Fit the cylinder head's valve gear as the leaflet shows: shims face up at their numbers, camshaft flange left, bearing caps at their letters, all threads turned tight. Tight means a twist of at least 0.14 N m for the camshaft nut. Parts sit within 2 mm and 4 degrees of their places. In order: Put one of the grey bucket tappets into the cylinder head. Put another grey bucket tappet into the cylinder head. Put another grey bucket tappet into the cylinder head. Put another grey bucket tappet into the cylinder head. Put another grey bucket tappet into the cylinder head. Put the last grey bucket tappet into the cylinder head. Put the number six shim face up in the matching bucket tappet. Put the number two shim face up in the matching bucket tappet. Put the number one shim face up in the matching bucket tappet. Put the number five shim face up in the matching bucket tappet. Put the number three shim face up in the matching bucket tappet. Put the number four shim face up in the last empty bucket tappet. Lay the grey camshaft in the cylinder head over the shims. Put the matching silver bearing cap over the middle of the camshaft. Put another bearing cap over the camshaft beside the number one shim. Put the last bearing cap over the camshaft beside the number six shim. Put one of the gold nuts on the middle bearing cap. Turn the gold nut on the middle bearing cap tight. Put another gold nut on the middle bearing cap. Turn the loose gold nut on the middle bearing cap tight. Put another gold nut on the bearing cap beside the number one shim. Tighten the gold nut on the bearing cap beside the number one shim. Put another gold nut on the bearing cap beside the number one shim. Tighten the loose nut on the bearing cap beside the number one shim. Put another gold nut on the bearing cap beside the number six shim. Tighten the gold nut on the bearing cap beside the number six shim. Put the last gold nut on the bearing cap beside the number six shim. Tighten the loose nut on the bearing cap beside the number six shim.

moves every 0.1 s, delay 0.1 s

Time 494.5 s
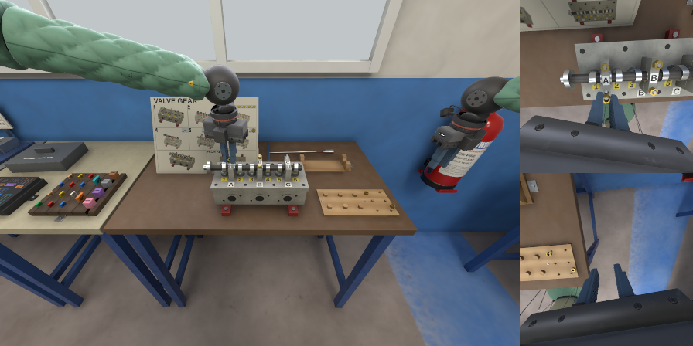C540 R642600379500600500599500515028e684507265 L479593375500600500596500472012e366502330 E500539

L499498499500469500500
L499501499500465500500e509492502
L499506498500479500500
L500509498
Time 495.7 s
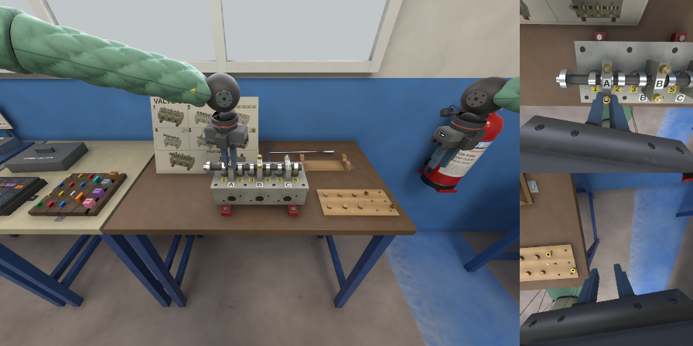C540 R642601379500600500599500515028e684507265 L479597375500600500595500468012e366504331 E500539

L499500499500558500500e498518507
L499500499500558499500
L499500499500559500500e498517507
L499500499500559500500
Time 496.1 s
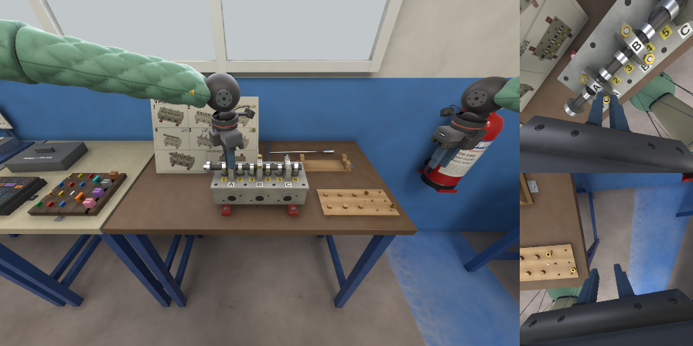C540 R642600379500600500599500515028e684507265 L479597375500600500541500409012e364510332 E500539

L499500499500558500500e499515506
L499500499500557500500
L499500499500558500500e500515506
L499500499499559500500
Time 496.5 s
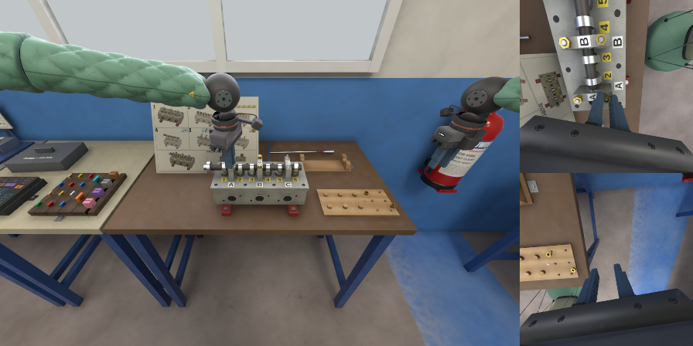C540 R642600379500600500599500515028e684507265 L479597375500600501460500408012e362516334 E500539

L499500499500558500500e501514506
L499500499500557500500
L499500499500558500500e501513505
L499500499500558500500
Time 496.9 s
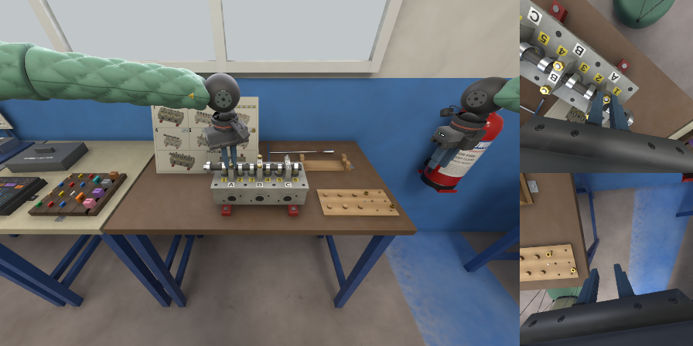C540 R642600379500600500599500515028e684507265 L479597375500600500405500468012e361521335 E500539

L499500499500558500500e501512505
L499500499500558500500
L499500499500558500500e502511505
L499500499500547500500
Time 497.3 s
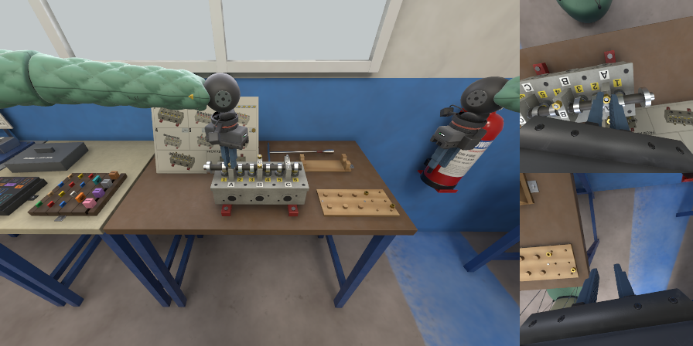C540 R642600379500600500599500515028e684507265 L479597375500600500412500548012e360525335 E500539

L499500499500523500500
hold
hold
L499500499500500500510
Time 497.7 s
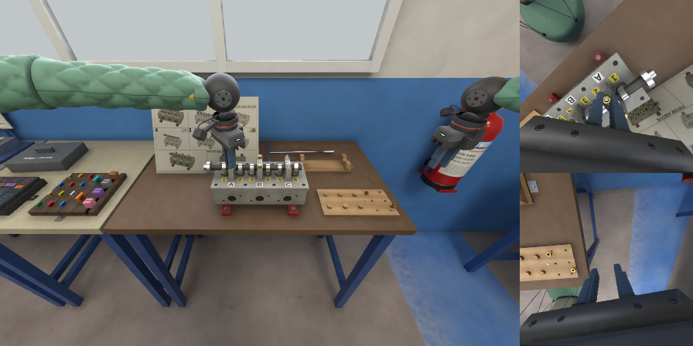C540 R642600379500600500599500515028e684507265 L479597375500600500439500580012e359527336 E500539

L499500499500500500509
hold
hold
L499498499500496500500
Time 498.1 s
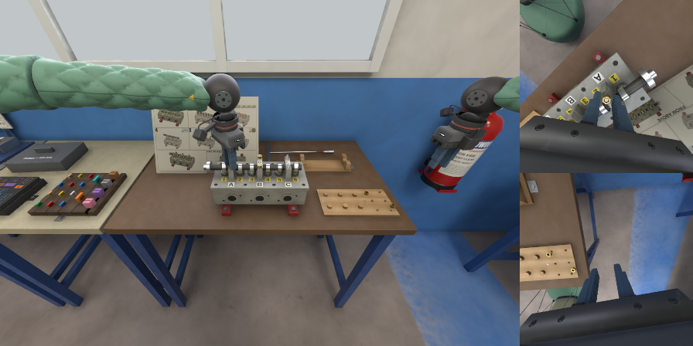C540 R642600379500600500599500515028e684507265 L479598375500600500440500580021e360527336 E500539

L499498499500478500500
L499499499500457500500e504494502
L499499499500446500500
L499498499500444500500e505491501
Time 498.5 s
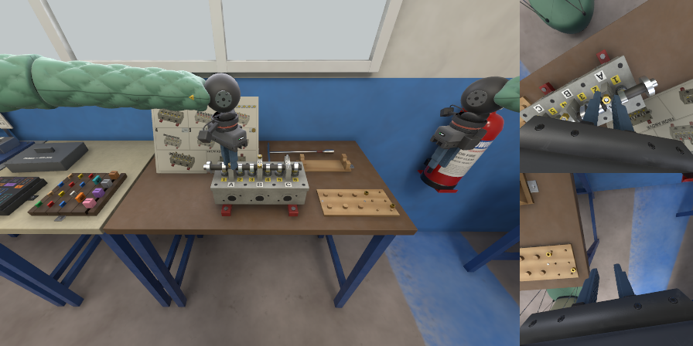C540 R642600379500600500599500515028e684507265 L479598375500600500419500558021e360526335 E500539

L499499498500444500500
L498498499500443500500e505492501
L499498499500444500500
L499498499500445500500e505490501
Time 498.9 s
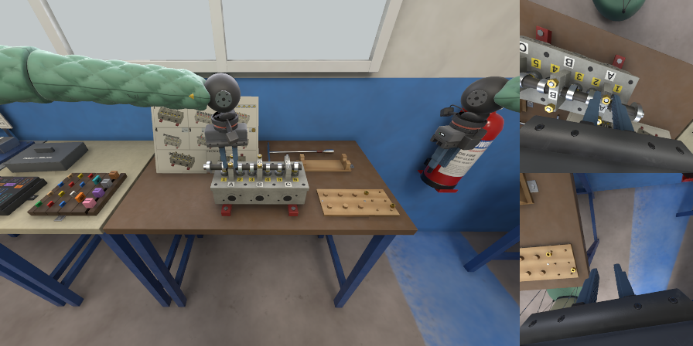C540 R642600379500600500599500515028e684507265 L479598375500600500402500481021e361522335 E500539

L499499498500445500500
L499498499501445500500e506491501
L499499499500443500500
L499498499500444500500e507489501
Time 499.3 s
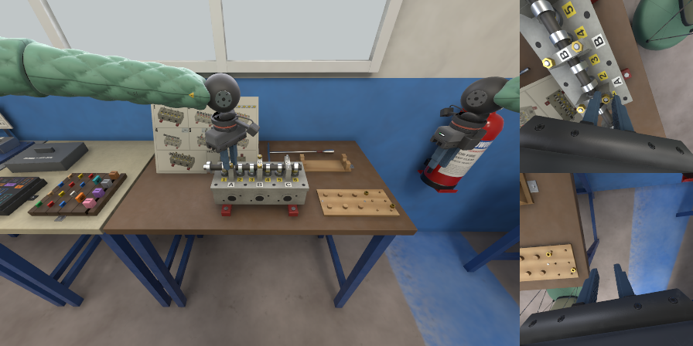C540 R642600379500600500599500515028e684507265 L479598375500600500445500416021e362517334 E500539

L499499499500444500500
L500498499501445500500e507489501
L499499499501444500500
L499499498500445500500e508488501
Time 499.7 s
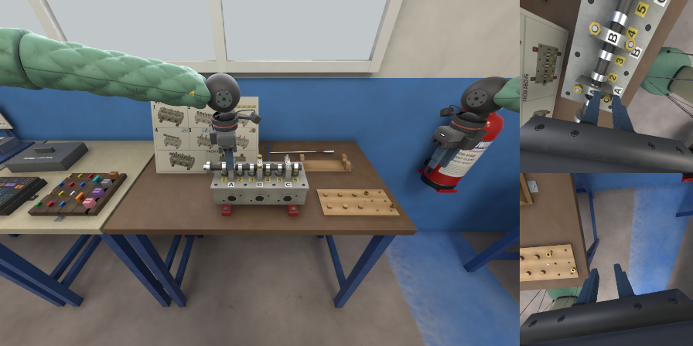C540 R642600379500600500599500515028e684507265 L479597375500600500524500403021e363512333 E500539

L499498499500444499500
L499498499500444500500e510487501
L499499499500445500500
L500498499500444500500e511485500
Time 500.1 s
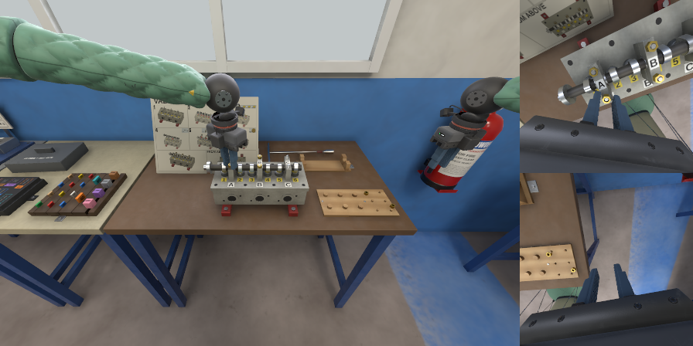C540 R642600379500600500599500515028e684507265 L479598375500600500586500449021e365506332 E500539

L499498499500445500500
L499498499500444500500e512484500
L499499499500443500500
L499498499500444500500
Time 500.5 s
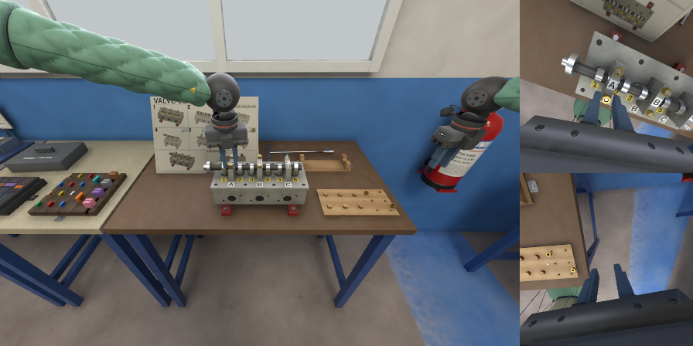C540 R642600379500600500599500515028e684507265 L479597375500600500596500527021e368499330 E500539

L499498499500445500500e514483499
L499499499500447500500
L499498499500467500500
L499499499500487500500
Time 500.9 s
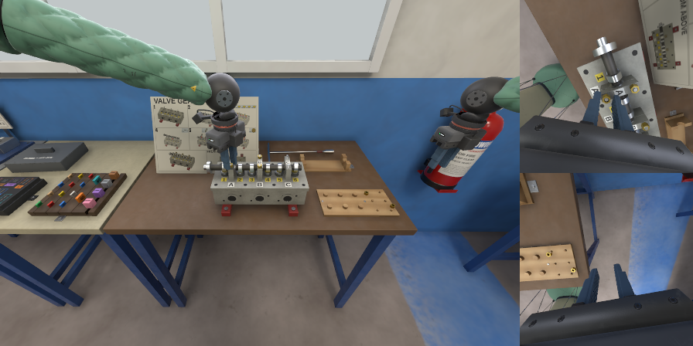C540 R642600379500600500599500515028e684507265 L479597375500600500549500587021e372491328 E500539

hold
L499499499500500500479
hold
hold
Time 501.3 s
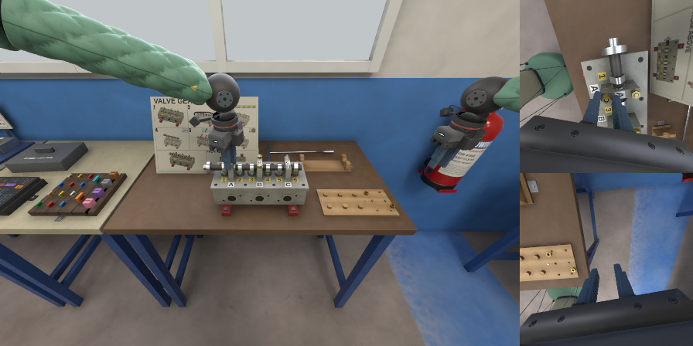C540 R642600379500600500599500515028e684507265 L479598375500600500538500592021e373490328 E500539

hold
L499498499500504500500
L499498499500523500500
L499498499500542500500e495517508
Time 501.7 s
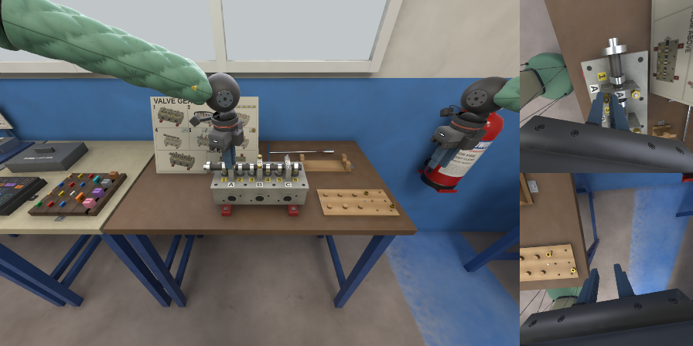C540 R642600379500600500599500515028e684507265 L479597375500600500540500592012e373491328 E500539

L499498499500553500500
L499498499500554500500
L499498499500554499500e495521509
L499498499500554499500
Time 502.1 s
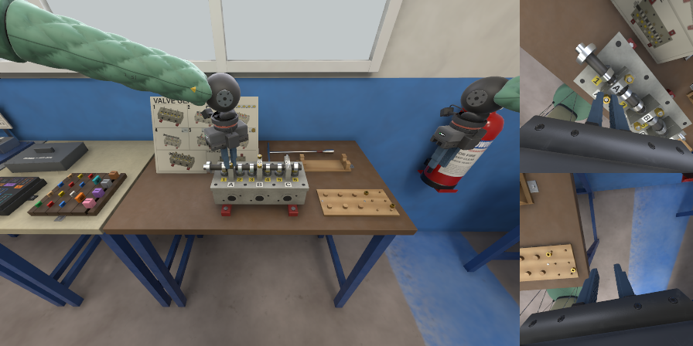C540 R642600379500600500599500515028e684507265 L479597375499600500589501545012e369498330 E500539

L499498499501554500500e497518508
L499498499501555500500
L499498499500555500500e498517507
L499499499500554500500
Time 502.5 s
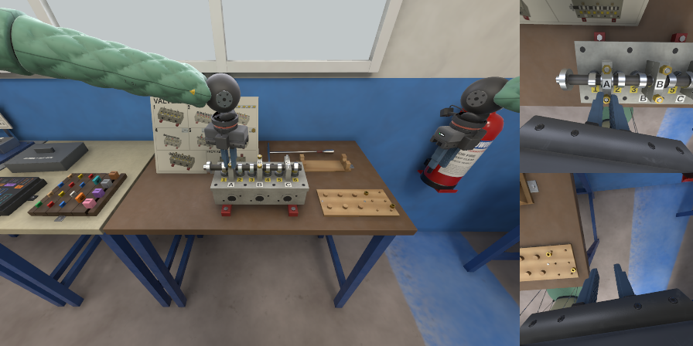C540 R642600379500600500599500515028e684507265 L479598375500600500595501469012e366505331 E500539

L499498499500554500500e498516507
L499498499500555500500
L499498499500555500500e499515506
L499498499500554500500
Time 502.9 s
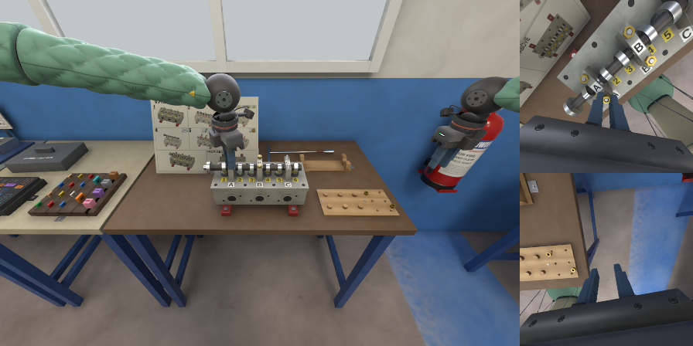C540 R642600379500600500599500515028e684507265 L479598375500600500545500411012e363511333 E500539

L499498499500555500500e500514506
L499499499500554500500
L499499499500555500500e500513506
L499499499500555500500
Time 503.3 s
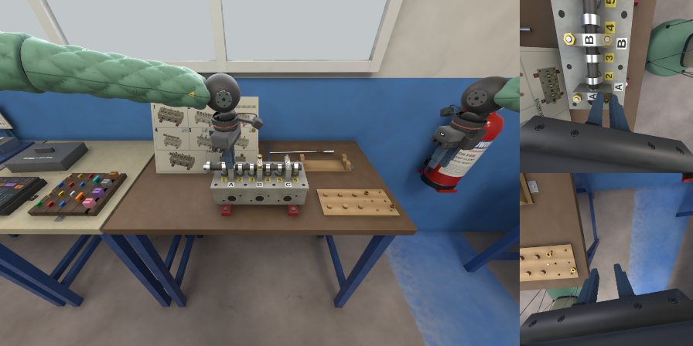C540 R642600379500600500599500515028e684507265 L479598375500600500469500405012e362516334 E500539

L499499499500555500500e500513505
L499498499500555500500
L499498499500555500500e501512505
L499498499500554500500
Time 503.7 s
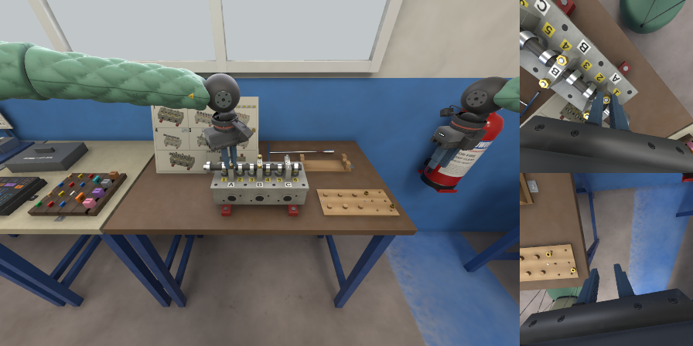C540 R642600379500600500599500515028e684507265 L479598375500600500410500456012e361521334 E500539

L499499499500554500500e502511505
L499499499500555500500
L499499499500554500500e502511505
L499499499500552500500
